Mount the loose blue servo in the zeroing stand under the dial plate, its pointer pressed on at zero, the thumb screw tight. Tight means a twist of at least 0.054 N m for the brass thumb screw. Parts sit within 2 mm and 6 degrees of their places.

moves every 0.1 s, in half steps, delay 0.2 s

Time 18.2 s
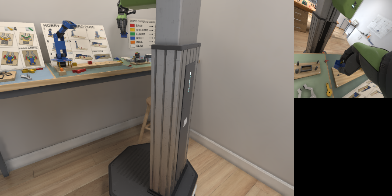C521 R456488549502599485495485401015t515531624i524560625m506561625r490542556e492392555

R500452500e500452500
R500456500t503517495r499501500e498454500
R500468498e496462501
R501484498e498478500
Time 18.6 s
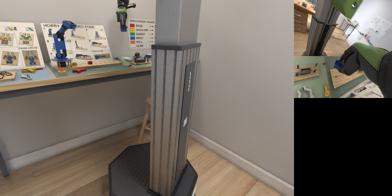C521 R456478550502599485495486401015t515531624i524560625m506561625r490542556e492382555

R500494500
hold
hold
hold
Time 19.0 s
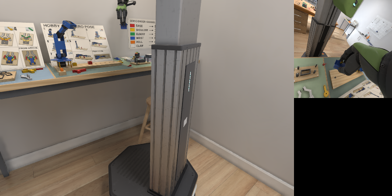C521 R456475549502599486495486401015t515531624i524560625m506561625r489543556e491377555

hold
R502514500504512501500
R505532503506524500500
R509548504509538502500
R510558506511546501500
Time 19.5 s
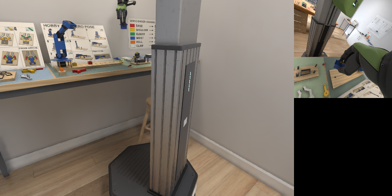C521 R456476550501599487493487401015t515531624i524560625m506561625r489543556e492378555

R510560506511552501500
R509556504510554499500
R507552504508554500500
R509548504508554500500
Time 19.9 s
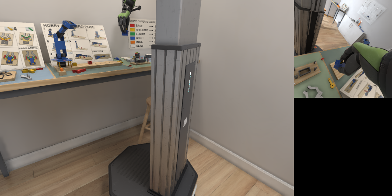C521 R458488551498600494463493407015t515531624i524560625m506561625r489543556e502383559

R511546503506552500500
R513542501504552501500
R513538501504554499500
R513536501502554500500
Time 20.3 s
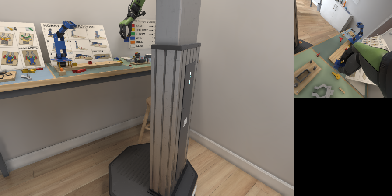C521 R460498552497600500431498428015t516531624i524560625m506561625r489543556e515390561

R515534500502554500500
R518530498502554500500
R520526497500554500500
R520524497500552500500
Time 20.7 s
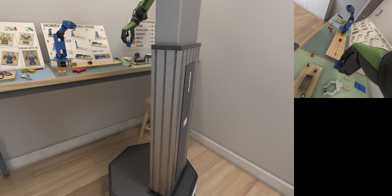C521 R463506553498600503409499459015t516531624i524560625m506561625r489543556e527398561

R522522497500552498500
R524518496500554498500
R526516496498554500500
R530514495498554500500
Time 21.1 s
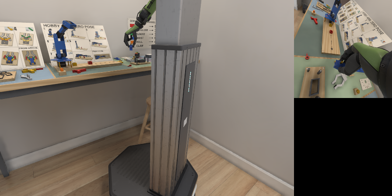C521 R468511552500600503400500496015t516531624i524560625m506561625r489543556e538406559

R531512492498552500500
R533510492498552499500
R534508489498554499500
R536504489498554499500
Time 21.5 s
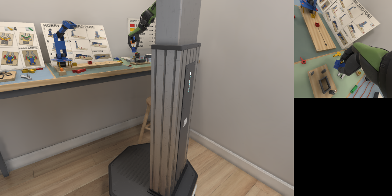C521 R474514551500600502406500534015t516531624i524560625m506561625r489543556e548415555

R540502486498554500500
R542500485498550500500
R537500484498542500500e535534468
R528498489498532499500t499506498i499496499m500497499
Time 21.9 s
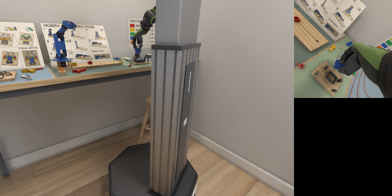C521 R481515549501600499426501567015t516531624i524560625m506561625r489543556e556422549

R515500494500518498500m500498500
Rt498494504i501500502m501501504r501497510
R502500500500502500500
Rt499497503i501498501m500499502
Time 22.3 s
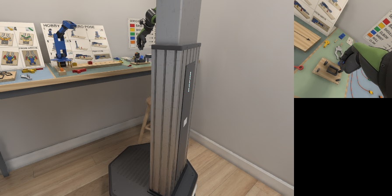C521 R487515546501600498444502583000t516544621i522554624m506553622r489543556e562427545

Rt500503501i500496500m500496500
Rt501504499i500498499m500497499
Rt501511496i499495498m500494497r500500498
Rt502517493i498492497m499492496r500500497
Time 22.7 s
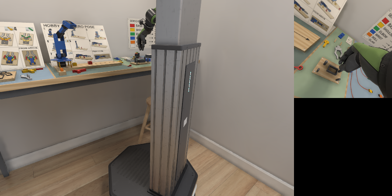C521 R487515546501600498445502583000t515540625i524552626m506553625r490540566e562427544

Rt501512495i498493498m499494497
R507498511503504495500t501506498i499498499m500499499r500500499
R517494525508508490500t500492500i501510501m501511501r500500501
R530492544516512483500t500479501i501519501m500516500r500500503
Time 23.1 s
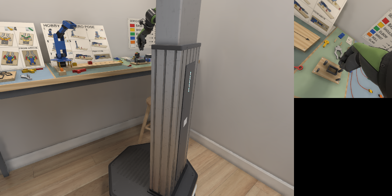C521 R487515546501600498445502583000t515544623i524550625m506550624r490540563e562427544

R541490558521516478500t500476501i500521500m500520501e436442549
R541488556522514480500i499515500m500515501e439448544
R530488546521510484500e479482514
R521492528514508490500i500503500e513510493
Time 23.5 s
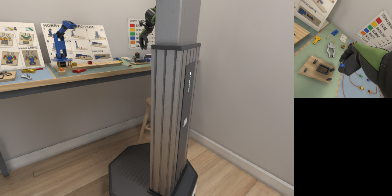C521 R493514555511599507452499588025t515527624i524567626m506566625r490540565e555420551

R513496511e513510493
Re503502497
hold
hold
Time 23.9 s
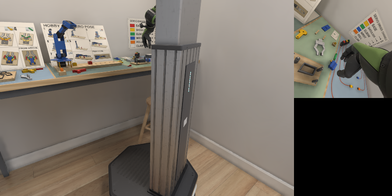C521 R498512562519597516457494590041t515519624i524575626m507574626r490540566e553418552

Rt500499501i500502501m500499499
Rt500491502i498511502m499486491
Rt500480501i495522501m498474475
Rt500474498i493525497m500473458
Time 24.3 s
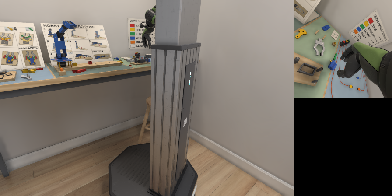C521 R498512562519597516456494590042t515518624i524575626m507574625r490540566e553418552

Rt500479497i496518496m498487464
Rm500494479
Rt500495499i498507498
Ri497505498m501499495
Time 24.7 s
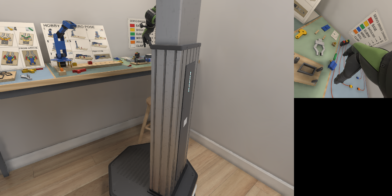C521 R498512562519597516456494590064t515493624i518599626m505545584r490540566e553418552

hold
hold
B500500507
B500500522
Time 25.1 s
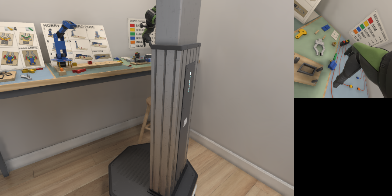C521 R498512562519597516456494590072t515488623i515606624m506544575r490540566e553418552

B500500542
R496500499e512510491 B500500556
R496500499500498500500e517514491 B500500562
R498500498e511510492 B500500558
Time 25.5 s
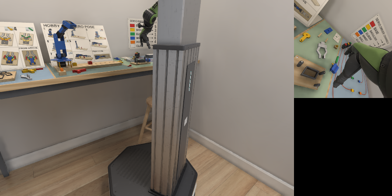C521 R491512561518597517451493587072t515488623i515606624m506544575r490540566e546418555

Re502502498 B500500547
Re496498502 B500500529
R502500500e490492504
R504500502500502500500e480486508
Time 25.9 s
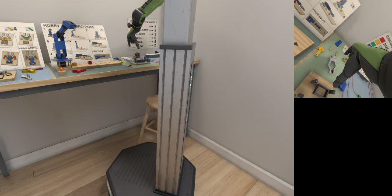C521 R470512557515597520437494578072t515488623i515606624m506544575r490540566e528420559

Re484490506
R500500500
hold
hold
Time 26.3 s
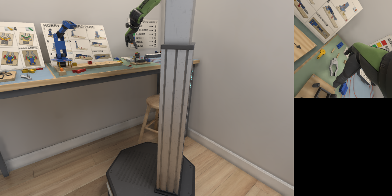C521 R468512557514597520436494577072t515488623i515606624m506544575r490540566e523418560

hold
R508500522508506498500t500507502i500487502e516512494
R520502546514516496500t500511502i500483502e542536482
R541508566520528490500t500514501i500485501e570570461
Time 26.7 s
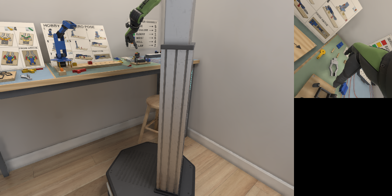C521 R468512557514597520437493577072t515488623i515605624m506544575r490540566e524418560

R557516573522536484500t500511500i500496500e574590449
R571530559518542476500t500508499i500496500
R576542535510544472500t500501500i500494500m500500499
R564546507500538474500t501515500i502479498m500500497r500500498
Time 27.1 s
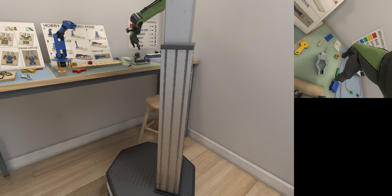C521 R478515571528592529453487587048t515504625i515589626m506544575r490540566e536431553

R546538494494528478500t500505500i500496500m500500499r500500501
R522522490496514488500t501522497i501485498m500500498r500500499
R508508496t500495500i499511501m500500502r500500501
R500500500500500498500i499510500
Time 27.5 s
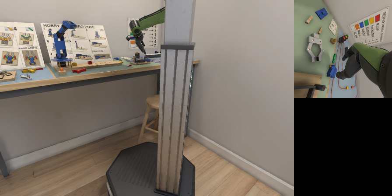C521 R490523572549585519474494596032t515513625i516576625m506544573r490540565e542451540

hold
Rt499495500
Ri500501500
hold
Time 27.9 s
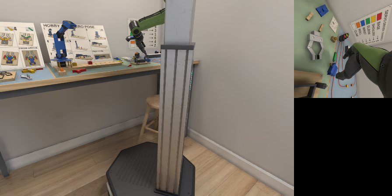C521 R490524571550585518474495596041t515509625i515585625m506544575r490540566e541454539

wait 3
R516504504502502498500
R530510508
R538528510500504498500
R536544508496504500500
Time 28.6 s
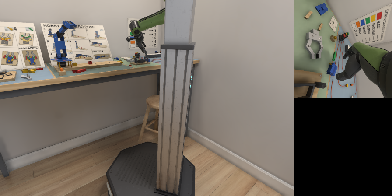C521 R493524572551584518475494597042t515508625i515585625m506544575r490540566e542453539

R524550506492502502500
R510544502492498506500
R502536500492498506500
R500526500494498506500
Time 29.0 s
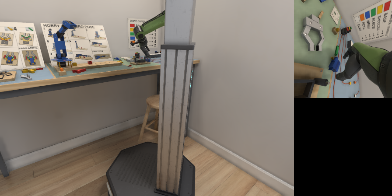C521 R499533573551585514476498597042t515508625i515585625m506544575r490540566e544453537

R500514500
hold
hold
hold
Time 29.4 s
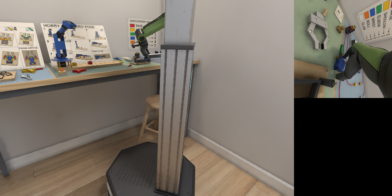C521 R499538573548587512475500597042t515508625i515585625m506544575r490540566e545455535

R498498500t500503500i500495500
R496498498
Rt500503500i500495500
Rt500503500i500495500
R500500500i500495500
Rt500503500i500495500
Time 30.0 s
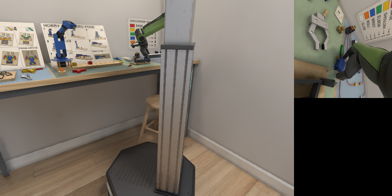C521 R498537573548587512475500597036t515511625i515580625m506544575r490540566e545455535

Rt500503500i500495500
Rt500504500i500495500
Rt500504500i500495500
Rt500505500i500495500
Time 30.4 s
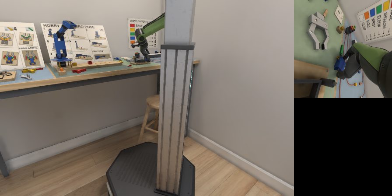C521 R498537573548587512475500597030t515514625i515574625m506544575r490540566e545455535

Rt500505500i500495500
Rt500502500i500499500
Rt501509498i501491498m500500499r500500499
Rt501517496i502483495m500500497r500500497
R500494500t502524494i503477493
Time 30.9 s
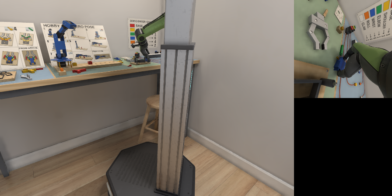C521 R498537573548587512475500597024t515518625i515571626m506544575r490540566e545455535

R500486500502500498500m500500497r500500497
R500478498504500498500i504477493m500500497r500500497
R500472498506498498500m500500497
R500462498508498500500t502523494i503477493m500500497r500500497
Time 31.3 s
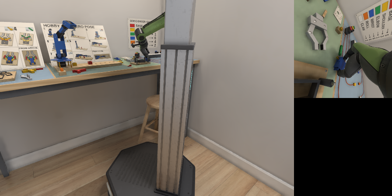C521 R498536573548587513475499597022t515520624i515569625m506544571r490540562e545455536

R500456498510498498500
R500458498510498498500m500500497r500501497
R500466498508498498500
R500482498m500500497
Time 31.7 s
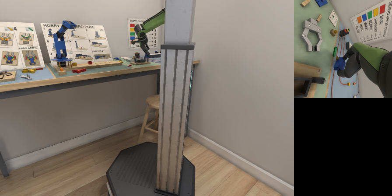C521 R498528573549585519474494596022t515520624i516569625m506544568r490540559e545448540

R500494500m500500497r500501499
hold
hold
R500472500506500498500m500501499r499501499
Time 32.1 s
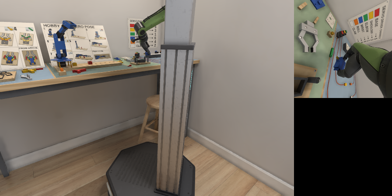C521 R498524573549585521473491596022t515520624i516569625m506544564r490542557e544445542

R500442498516498496500
R496412496524496492500
R494398494528494490500
R492406492526494490500
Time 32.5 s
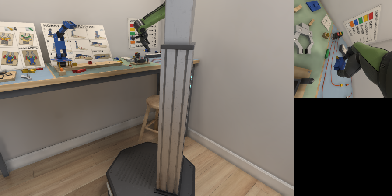C521 R498517573550582528472485595022t515520624i516569625m506545562r489543556e543440546

R492426492522494492500
R496458496
hold
R502498500
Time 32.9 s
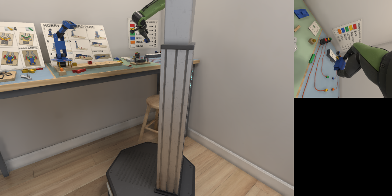C521 R497499572553573543466471590022t515520624i516569625m506545562r489543556e535427554

R502498500500500498500
hold
hold
hold
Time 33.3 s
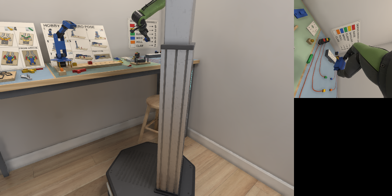C521 R497498573554572544466471590022t515520624i516569625m506545562r489543556e534426555

B493500494
B480500484
R504500498500500502500 B465501473
B452502463
R512498495 B443502456
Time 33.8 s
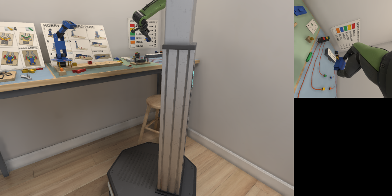C521 R501499572555572543468471590022t515520624i516569625m506545562r489543556e539427554

B438503452
B436503451
B438503452
B444502458
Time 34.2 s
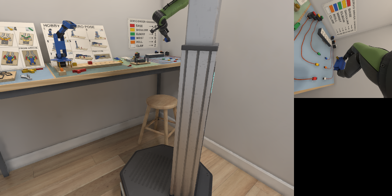C521 R540499563559573536479471593022t515520624i516569625m506545562r489543556e573426541

B455502465
B467501475
B482500486
R489500505
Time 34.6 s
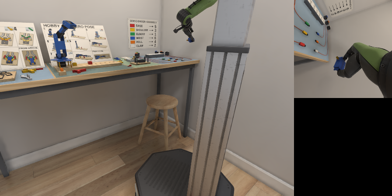C521 R579498549563573528491471595022t515520624i516569625m506545562r489543556e608426524

R491500505
hold
hold
hold
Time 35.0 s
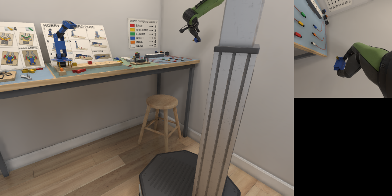C521 R584498547563573527493471595022t515520624i516569625m506545562r489543556e615426520

hold
hold
hold
R486516510499498511500
